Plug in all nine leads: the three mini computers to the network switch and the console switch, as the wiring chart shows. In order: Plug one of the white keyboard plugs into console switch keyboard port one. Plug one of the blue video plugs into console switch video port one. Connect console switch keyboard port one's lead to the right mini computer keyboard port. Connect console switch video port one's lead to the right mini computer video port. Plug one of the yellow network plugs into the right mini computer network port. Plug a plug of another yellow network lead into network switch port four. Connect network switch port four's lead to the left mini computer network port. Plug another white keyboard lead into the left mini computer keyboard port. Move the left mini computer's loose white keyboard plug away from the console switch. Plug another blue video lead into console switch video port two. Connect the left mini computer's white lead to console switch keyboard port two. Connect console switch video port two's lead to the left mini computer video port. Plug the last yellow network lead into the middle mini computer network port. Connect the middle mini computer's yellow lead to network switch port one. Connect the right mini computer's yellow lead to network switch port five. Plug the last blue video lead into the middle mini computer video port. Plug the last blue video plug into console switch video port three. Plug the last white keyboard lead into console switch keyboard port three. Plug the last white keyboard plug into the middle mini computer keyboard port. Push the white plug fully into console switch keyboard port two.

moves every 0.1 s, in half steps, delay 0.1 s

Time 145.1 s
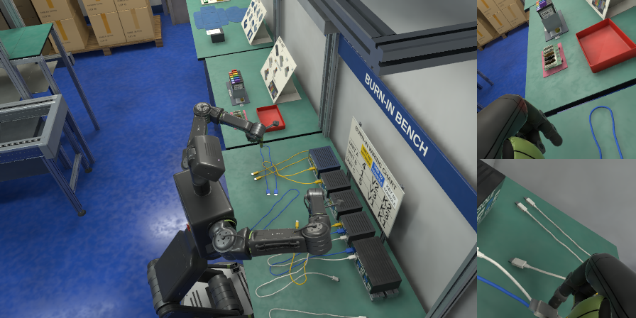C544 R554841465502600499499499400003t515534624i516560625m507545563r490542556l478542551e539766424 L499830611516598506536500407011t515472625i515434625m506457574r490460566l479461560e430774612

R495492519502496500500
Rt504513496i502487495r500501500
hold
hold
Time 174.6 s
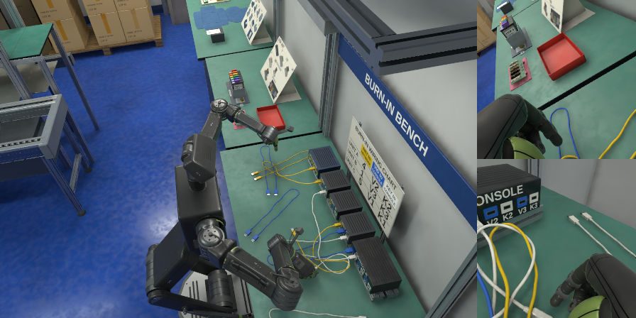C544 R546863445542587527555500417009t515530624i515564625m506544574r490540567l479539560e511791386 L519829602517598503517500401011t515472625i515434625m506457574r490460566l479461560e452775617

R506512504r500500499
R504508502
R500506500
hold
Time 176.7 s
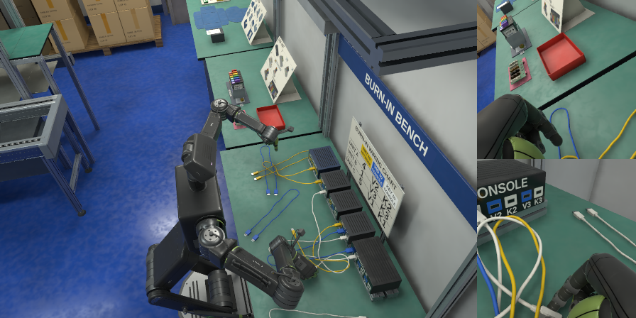C544 R548867446542587527555500417000t515536624i516554625m506544569r490540561l479540555e512793387 L519830602517598503517500401011t515472625i515434625m506457574r490460566l479461560e452775617

hold
Rm500500497r500501497l500501498
hold
hold
Rm500500497r499501499l500501498
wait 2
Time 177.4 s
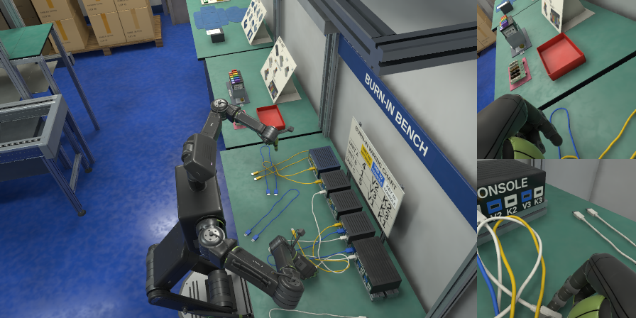C544 R548867446542587527555500417000t515536624i516554625m507544564r490541557l478541552e512793387 L519830602517598503517500401011t515472625i515434625m506457574r490460566l479461560e452775617

Rm500501499r500502499
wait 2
R494498496500500502500
R490498494496500504500
R486496488492500506500
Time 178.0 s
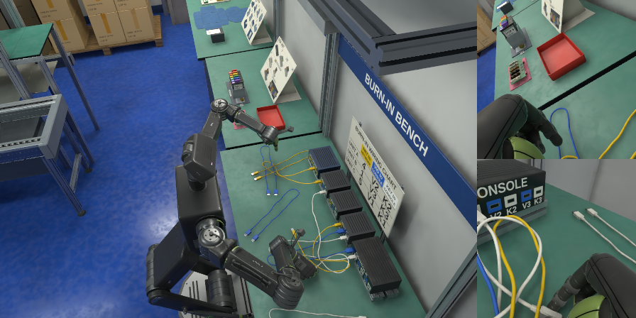C544 R547867446541587527555500417000t515536624i516554625m507545562r490543556l478541551e512793387 L519830602517598503517500401011t515472625i515434625m506457574r490460566l479461560e452775617

R480494484490500510500
R476494482488500512500
R476494480488500512500
R478494476486498512500
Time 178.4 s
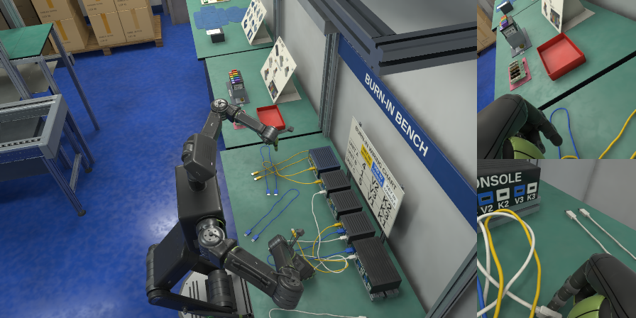C544 R543866443534592520556497417000t515536624i516554625m507545562r490543556l478541551e511791386 L519830602517598503517500401011t515472625i515434625m506457574r490460566l479461560e452775617

R480494474486494510500
R480494470482480504500
R482494466478466498500
R482494462476460494500
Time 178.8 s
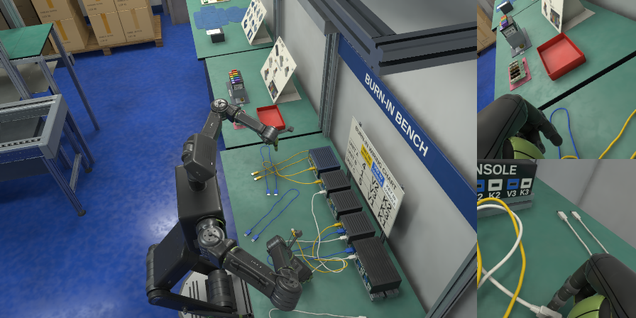C544 R539865436528595511564490424000t515536624i516554625m507545562r490543556l478541551e508789382 L519830602517598503517500401011t515472625i515434625m506457574r490460566l479461560e452775617

R484492464478460494500e472480468
R490492474482470496500e500446500
R496494486490484496500e516452522
R500496496
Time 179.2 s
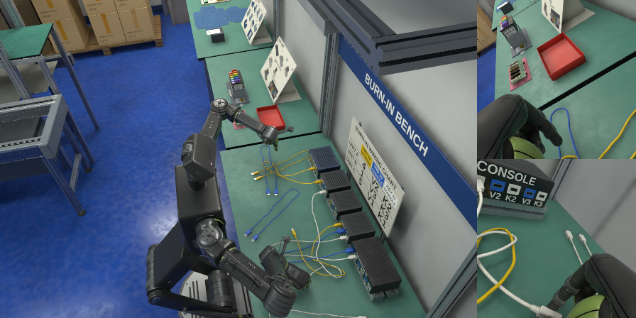C544 R536864430530595504580477445000t515536624i516554625m507545562r490543556l478541551e506781380 L518830602517598503517500401011t515472625i515434625m506457574r490460566l479461560e452775617

hold
hold
hold
hold
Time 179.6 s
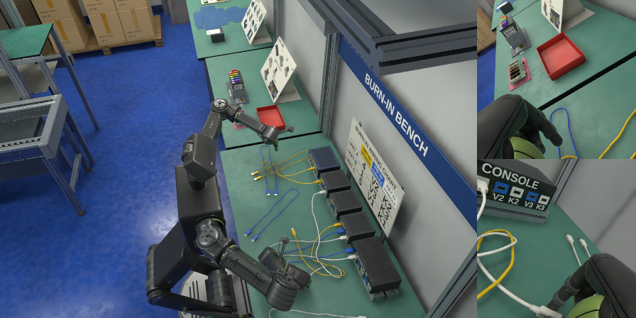C544 R536864430530595504581477445000t515536624i516554625m507545562r490543556l478541551e506780381 L519830602517598503517500401011t515472625i515434625m506457574r490460566l479461560e452774617

hold
hold
R500496500498500500500
hold
hold
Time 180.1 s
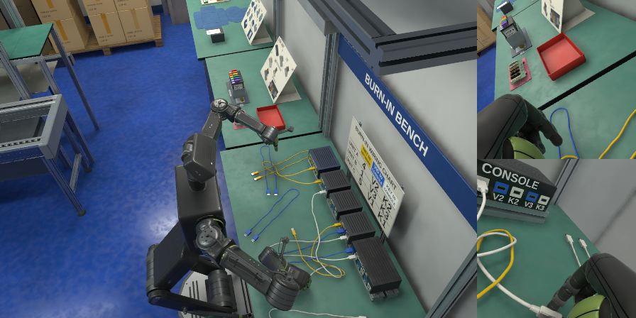C544 R536864430530595503581476446000t515536624i516554625m507545562r490543556l478541551e507780381 L519830602517598503517500401011t515472625i515434625m506457574r490460566l479461560e452774617

hold
Rt502514495i502486494
Rt501505498i501495498
Rt500499500i500501500
Rt500497500i500503500
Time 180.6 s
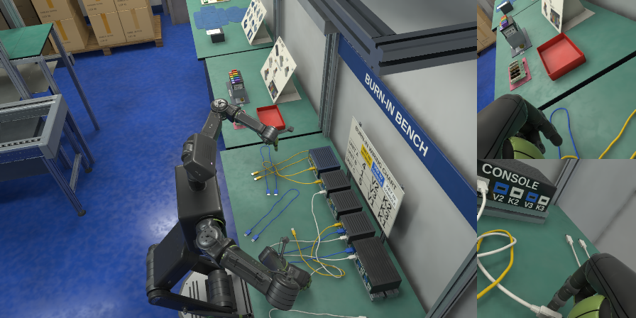C544 R536864430530595503581476446000t515536624i516555625m507545562r490543556l478541551e507780381 L519830602517598503517500401011t515472625i515434625m506457574r490460566l479461560e452774617

Rt500495500i500505500
Rt500489500i499513499m500500502r500499502l501498502
Rt500491500i499511500m500499507r500498506l500498505
Rt500495500m500499505r500498504
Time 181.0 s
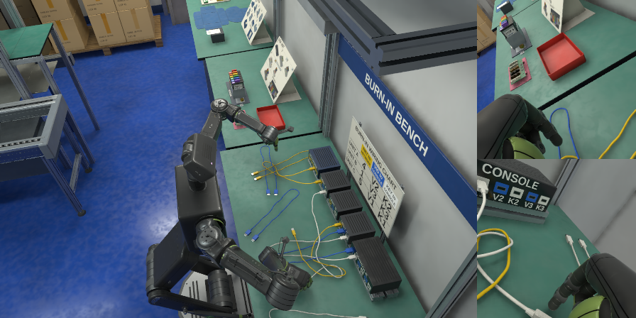C544 R536864430530595503581476446008t515530624i516561625m507545563r490543556l478541551e507780381 L519830602517598503517500401011t515472625i515434625m506457574r490460566l479461560e452774617

Rm500499507r500497504
Rm500500505r500498504l501500502
Rm500500505l501500502
hold
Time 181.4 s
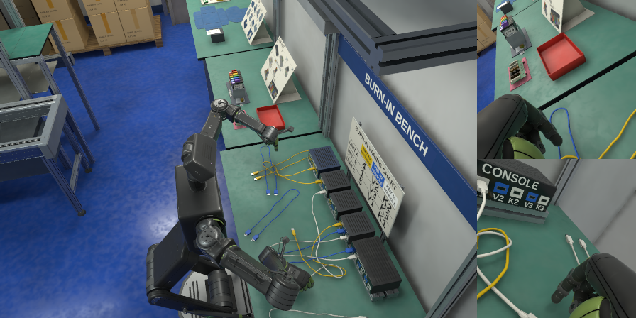C544 R536864430530595503581476446016t515525624i515569625m507544571r490539562l478539556e507780381 L519830602517598503517500401011t515472625i515434625m506457574r490460566l479461560e452774617

Rr500501502l500500502
R498496500
R496492500m500500501l500500502e494502492
R494486498e488502486
R494480498e484504482
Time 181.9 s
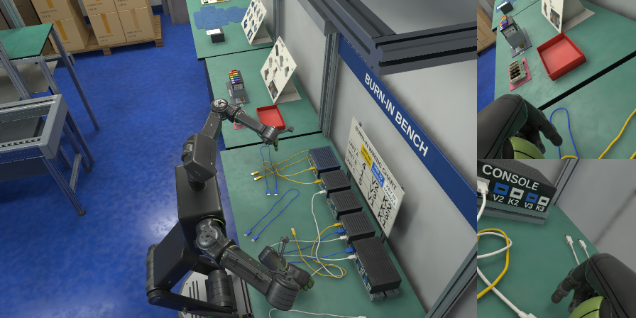C544 R536863430530595503581476446016t515525624i515569625m507544574r490540566l478539559e506780380 L519830602517598503517500401011t515472625i515434625m506457574r490460566l479461560e452775617

R496474500e484502484
R498474500502502500500e482500480
R508464500514508504500e462498464
R516452500526516508500e446502454
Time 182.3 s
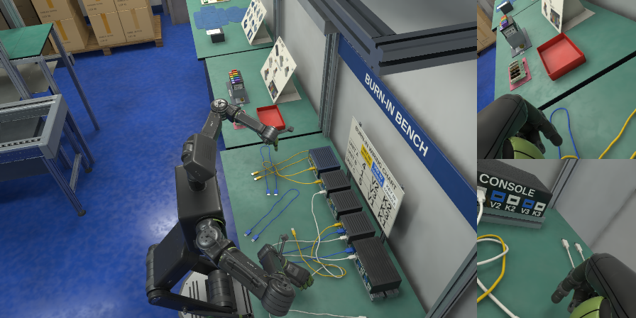C544 R536858430529596504580478444016t515525624i515569625m507544574r490540566l478539560e500781374 L519830602517599503517500401011t515472625i515434625m506457574r490460566l479461560e452775617

R520448498530520508500e446506458
R522454498528520508500e458508468
R518464500522514506500
R510476500514510502500
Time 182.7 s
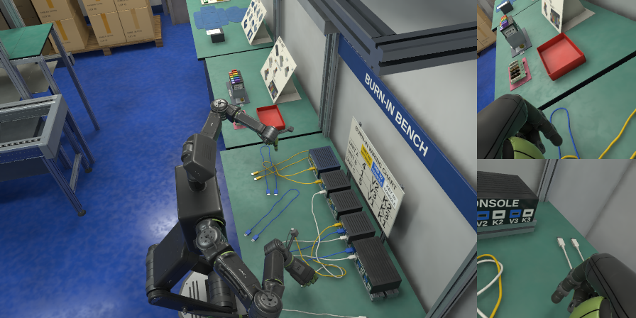C544 R540848430525595519573494432016t515525624i515569625m507544574r490540566l478539560e492782368 L518829602517598503517500401011t515472625i515434625m506457574r490460566l479461560e452774617

R504486500
R500494500502502500500
hold
hold
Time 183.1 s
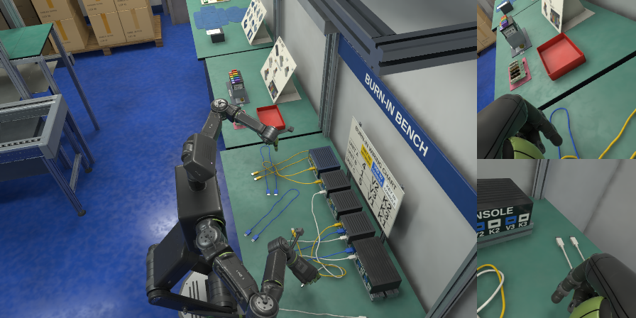C544 R542845430525594524569499428016t515525624i515569625m507544574r490540566l478539560e490781367 L519830602517598503517500401011t515472625i515434625m506457574r490460566l479461560e452774617

hold
hold
R496500500
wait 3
R496506502502506498500
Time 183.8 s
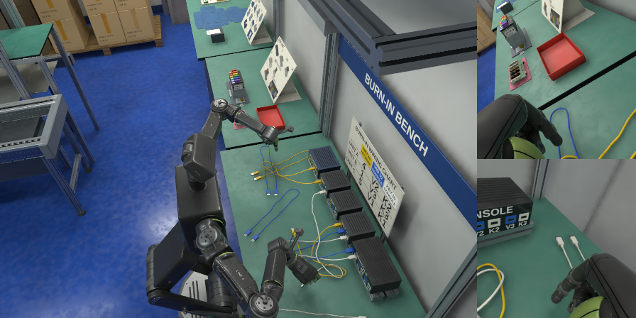C544 R541846430525594524570499428016t515525624i515569625m507544574r490540566l478539560e490781367 L519830602517598503517500401011t515472625i515434625m506457574r490460566l479461560e452774617

R492516506502516498500
R486532512504532496500
R482546516504544494500
R480552518504546492500
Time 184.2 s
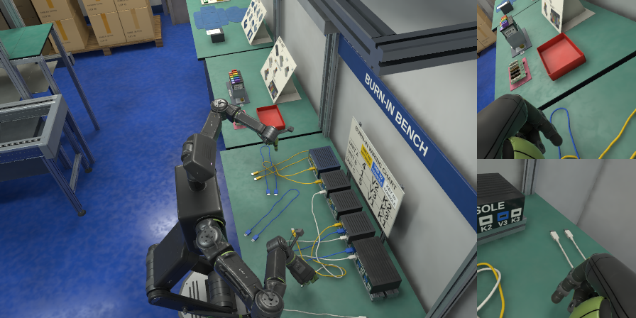C544 R540851432531593521556500417016t515525624i515569625m507544574r490540566l478539560e500784374 L519829602517598503517500401011t515472625i515434625m506457574r490460566l479461560e452774617

R482550516504542492500
R488542510502526496500
R492530502500510498500
R496524498
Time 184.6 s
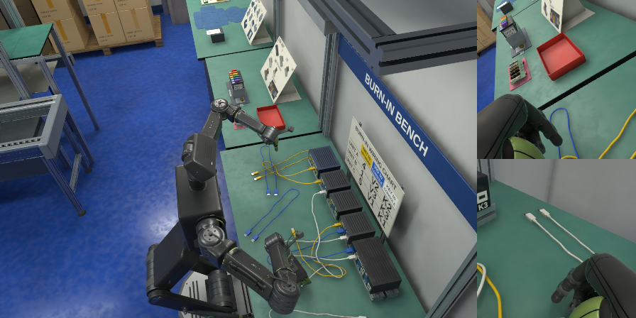C544 R537860435539591515535500406016t515525624i515569625m507544574r490540566l478539560e508790383 L519830602517599503517500401011t515472625i515434625m506457574r490460566l479461560e452774617

R498524498
R498518498
R498510498
R498504500
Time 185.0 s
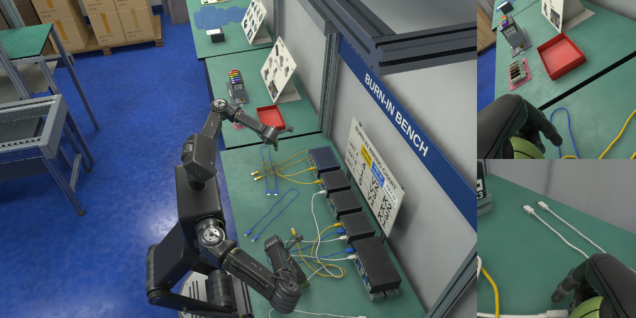C544 R537866435540591514534500406016t515525624i515569625m507544574r490540566l478539560e509794384 L519829602517598503517500401011t515472625i515434625m506457574r490460566l479461560e452774617

R496500502
R494498506e508496508
R490498508
R490498508
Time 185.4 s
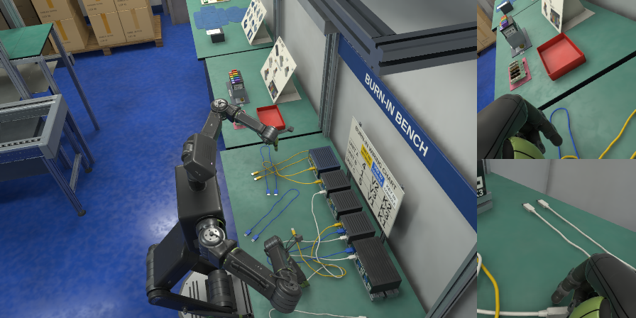C544 R536867436540591514534500406016t515525624i515569625m507544574r490540566l478539560e511794386 L519830602517598503517500401011t515472625i515434625m506457574r490460566l479461560e452775617

R490498506
R492498504
R494496504
R496490502
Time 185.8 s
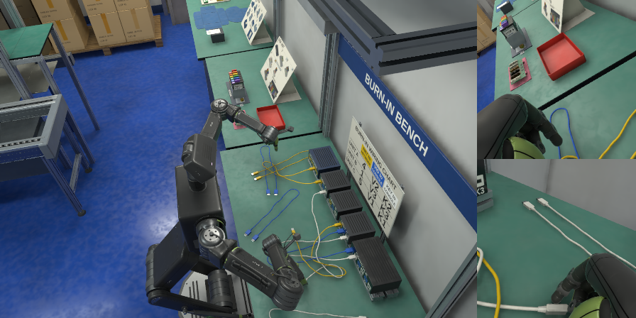C544 R535866437540591514534500406016t515525624i515569625m507544574r490540566l478539560e511794387 L519830602517598503517500401011t515472625i515434625m506457574r490460566l479461560e452775617

R498484500
R502470498
R502458496
R500452496
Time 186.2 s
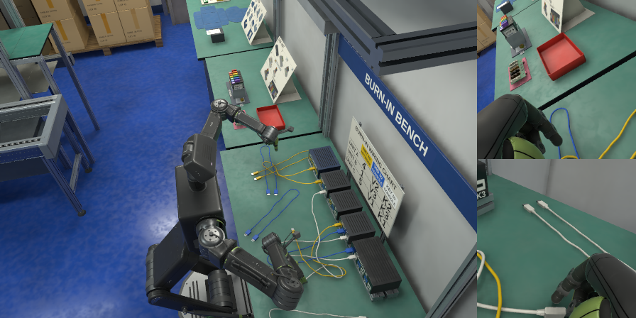C544 R535862437540591514534500406016t515525624i515569625m507544574r490540566l478539560e511791385 L519830602517598503517500401011t515472625i515434625m506457574r490460566l479461560e452775617

R500454498
R500464498
R500478498
R500490498
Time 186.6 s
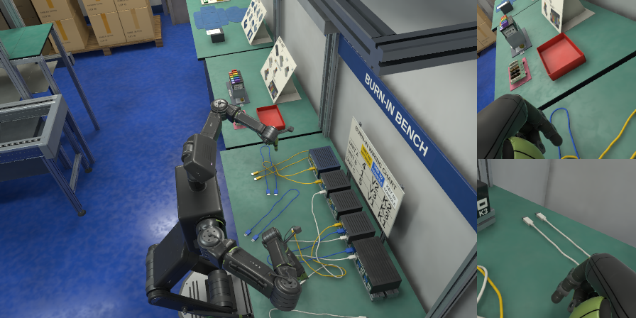C544 R535853437540591514534500406016t515525624i515569625m507544574r490540566l478539560e509787384 L519830602517598503517500401011t515472625i515434625m506457574r490460566l479461560e452775617

hold
R498498500
hold
R496498502500502500500t500498500i500502500
R492498510500510500500e520492524
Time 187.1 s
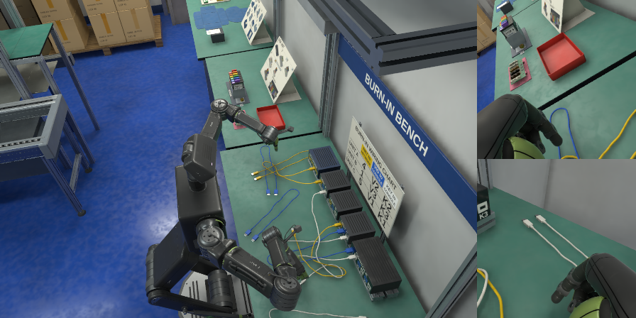C544 R535852437540591514534500406016t515525624i515569625m507544574r490540566l478539560e510787384 L519830602517598503517500401011t515472625i515434625m506457574r490460566l479461560e452775617

R486498520500522502500e538484552 Le502494498
R474496540500542502500e556480594 Le500498500
R462496556500560502500e562480628
R456492568500570502500e554464638
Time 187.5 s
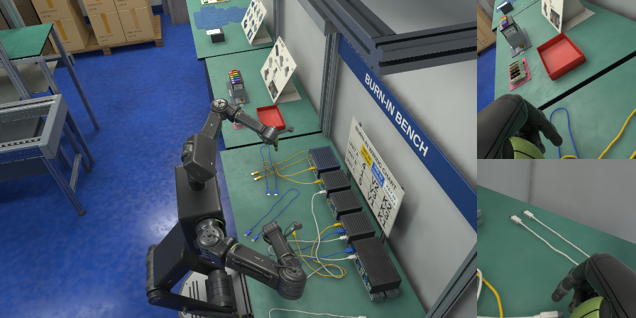C544 R531852443541591505511501401019t515523624i515570625m507544574r490540566l478539560e521783402 L519829602517598503517500401011t515472625i515434625m506457574r490460566l479461560e452774617

R454492572500574504500e536456636
R454492570500576504500e518448624
R454494568502576504500e504448608
R456492568504576504500e500476578
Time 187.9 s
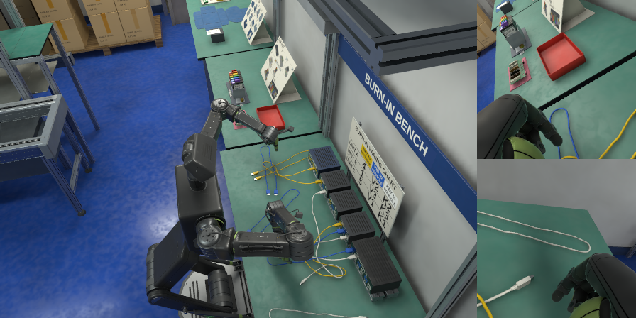C544 R521852458535592483457500409019t515523624i515571625m507544574r490540566l478539560e526773429 L519830603517599503517500401011t515472625i515434625m506457574r490460566l479461560e452774617

R456494570504576504500
R456496568504574504500
R456496566506574502500e504534516
R456496566506576502500
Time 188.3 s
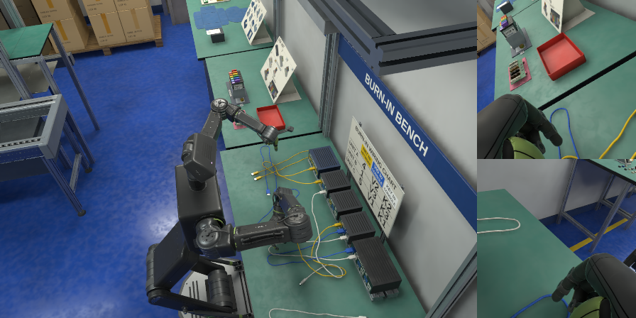C544 R511850473520593469416500446019t515523624i515571625m507544574r490540566l478539560e526777438 L519830602517598503517500401011t515472625i515434625m506457574r490460566l479461560e452774617

R458496566506576502500
R458496566506574500500
R458496564506574500500
R458496564506576500500
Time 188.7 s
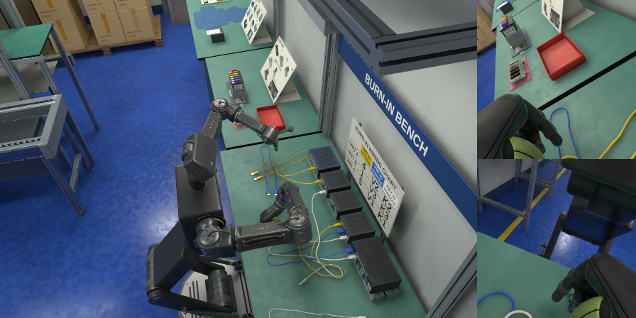C544 R502850485503594466400500492019t515523624i515571625m507544574r490540566l478539560e527780438 L519830602517598503517500401011t515472625i515434625m506457574r490460566l479461560e452774617

R460500558506576498500
R470520542506574498500
R482536522506568498500
R492538508504552498500
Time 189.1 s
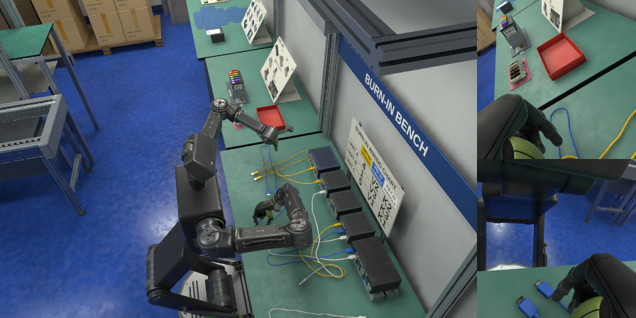C544 R493853499485595473414501551019t515523624i515571625m507544574r490540566l478539560e527782431 L518830602517598503517500401011t515472625i515434625m506457574r490460566l479461560e452774617

R500528500504534498500
R500514498
R500504498502504500500
hold
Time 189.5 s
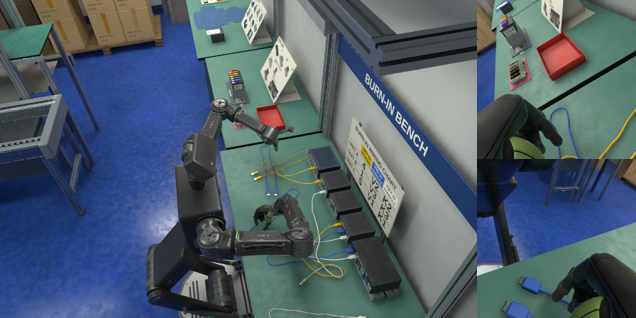C544 R493858499480595478427500568019t515523624i515571625m507544574r490540566l478539560e527783427 L519830602517598503517500401011t515472625i515434625m506457574r490460566l479461560e452774617

hold
hold
hold
R498498496
hold
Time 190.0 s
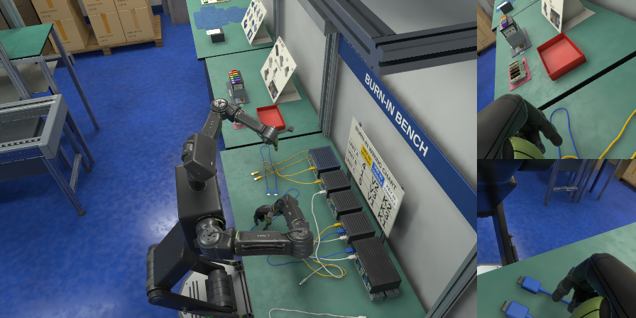C544 R493858500480596478427500568019t515523624i515571625m507544574r490540566l478539560e527783427 L519830602517598503517500401011t515472625i515434625m506457574r490460566l479461560e452774617

hold
hold
R492504492
R486510486
R474520478
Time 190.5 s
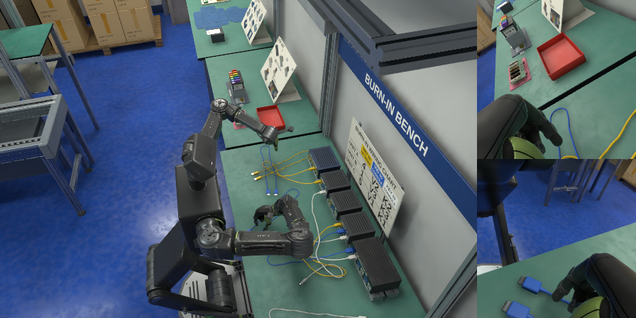C544 R492859499480596478427500568019t515523624i515571625m507544574r490540566l478539560e527784426 L519830602517598503517500401011t515472625i515434625m506457574r490460566l479461560e452774617

R468530472
R474530476
R486524486
R492520494
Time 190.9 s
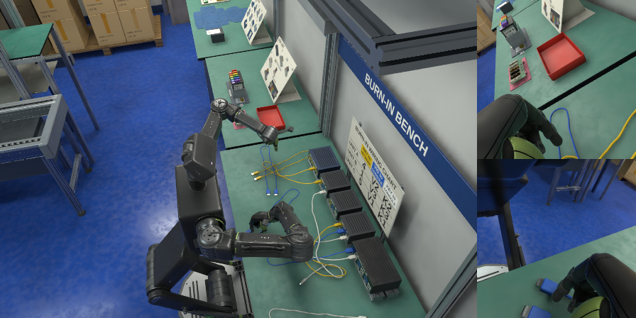C544 R487865494480596478427500568019t515523624i515571625m507544574r490540566l478539560e527786424 L519830602517598503517500401011t515472625i515434625m506457574r490460566l479461560e452774617

R496518496
R498512498
R500508498
hold
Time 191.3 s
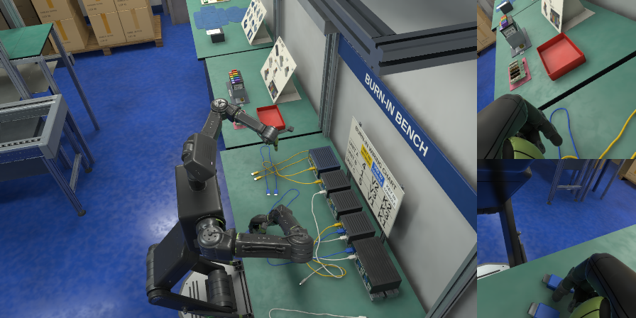C544 R486868494480596478427500568019t515523624i515571625m507544574r490540566l478539560e527788424 L519830602517598503517500401011t515472625i515434625m506457574r490460566l479461560e452774617

hold
Rt500504500i499496500
R500500498500498498500
Ri500495500
Rt500503501i500494500
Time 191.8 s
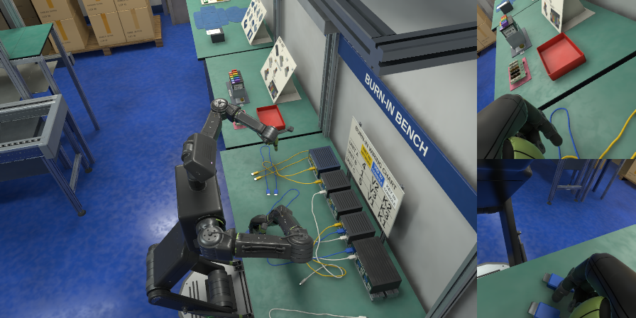C544 R486868494480596478426500568016t515525624i515570626m507544574r490540566l478539560e527788425 L518830602517598503517500401011t515472625i515434625m506457574r490460566l479461560e452774617

Rt500503501i500494500
Rt500504500i500493499
Rt500505499i501491499
Rt500506500
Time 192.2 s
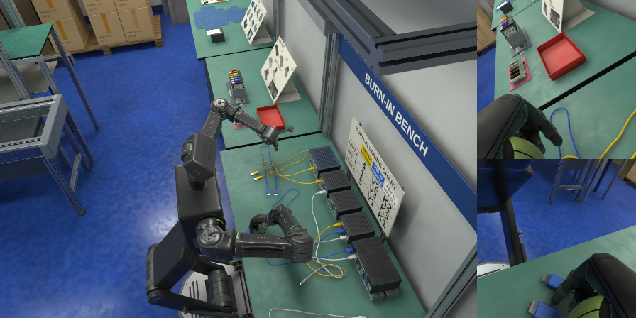C544 R486868494481596478426500567010t515529625i515564626m507544574r490540566l478539560e527788425 L519830602517598503517500401011t515472625i515434625m506457574r490460566l479461560e452774617

Rt499500500i500499500
R498502498500500500500t500505498i501494498m499500499l500500499
Rt501510496i502489496m500500497r500500497l501500497
Rt501515495i502486495
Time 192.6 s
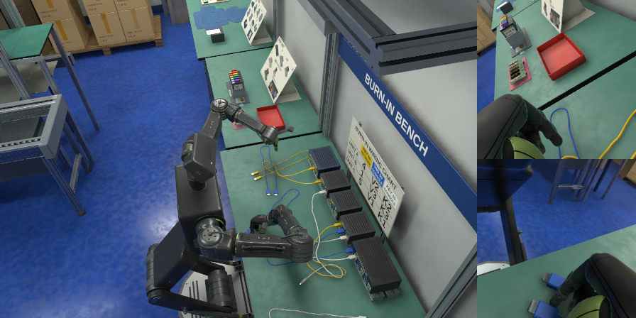C544 R487868494481596478426500567008t515530624i516562625m506544574r490540566l478539559e527788425 L519830602517598503517500401011t515472625i515434625m506457574r490460566l479461560e452774617

Rm500500497r500500497
Rt501514496m500500497r500500497l501500498
Rm500500497l501500498
Rm500500497r500500497l500500498
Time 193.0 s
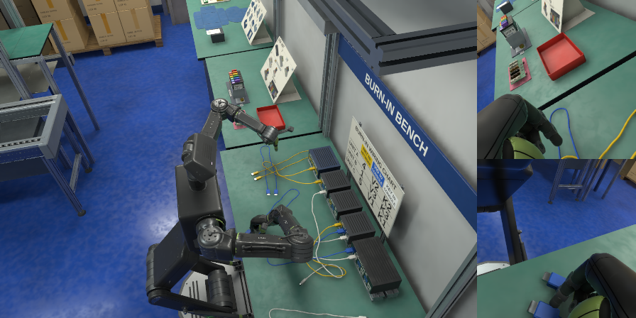C544 R487869494481596478426501567007t516531624i516561625m507544570r490540562l479539556e527788425 L519830602517598503517500401011t515472625i515434625m506457574r490460566l479461560e452774617

R498498498t501517495i502486495m500500497r500500497l500500498
R498492498t502522493i503481493m500500497l500500498
R498482498t502519494i503483494m500500497r500501498l500501498
R498460498500490500500t501511497i502490497m500500497r500501498l500501498
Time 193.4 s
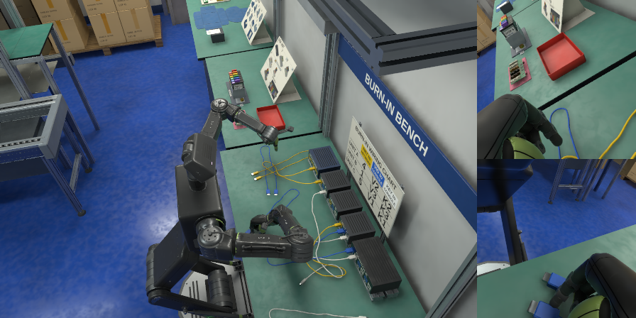C544 R487868494481596478426501567006t516532624i515561625m507544566r491540559l479539553e527787425 L519830602517598503517500401011t515472625i515434625m506457574r490460566l479461560e452774617

R500440498500476500500t500508497i501491497m500500497
R508430492502456500500m500501498r499501499l500501499
R524430482502438500500t501510497i501490497
R548452464500432500500t502513496i502488496r499501499l500501499
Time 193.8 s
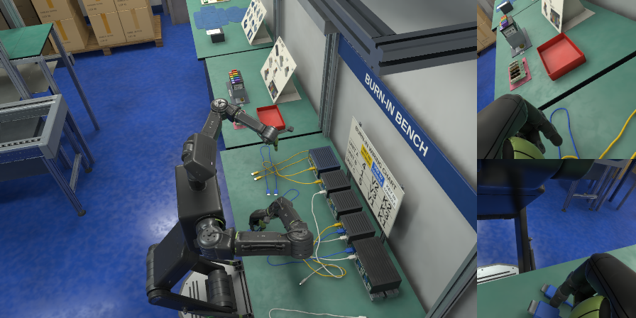C544 R488855493487596475412500547007t515531624i515561625m507545563r490541557l479541551e527781428 L519830602517598503517500401011t515472625i515434625m506457574r490460566l479461560e452774617

R570478448500430500500t502516495i503486495r500502499
R582492440502430500500t502518495i503484494
R586496438502430500500t502520494i503482493
R584496436500430500500t502521493i503479492
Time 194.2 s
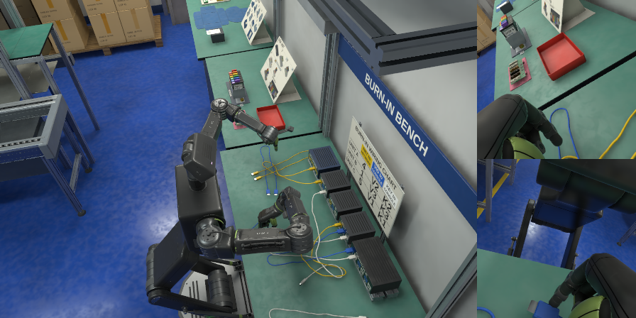C544 R504850482501596474400500497007t516532624i516561625m507545563r490543556l478542551e527780429 L519830602517598503517500401011t515472625i515434625m506457574r490460566l479461560e452774617

R584496436500428498500
R586496436500428498500
R586496436500430500500e496480486
R586496436500430500500e494466486
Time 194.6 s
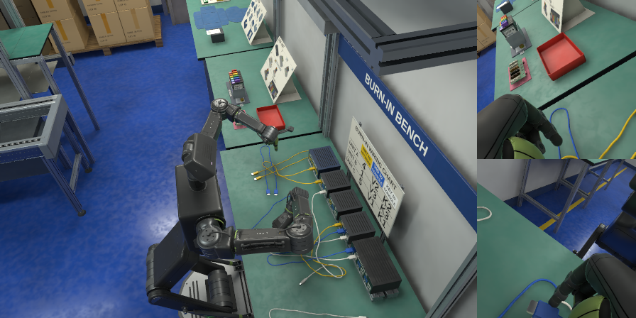C544 R523850469514597479415501447006t516532624i517561625m507545563r490543556l478542551e526777427 L519830602517598503517500401011t515472625i515434625m506457574r490460566l479461560e452774617

R586496434500430500500e492460482
R588496434500430500500e490466468
R588496434502428500500e488476454
R586496434502428500500e486486442
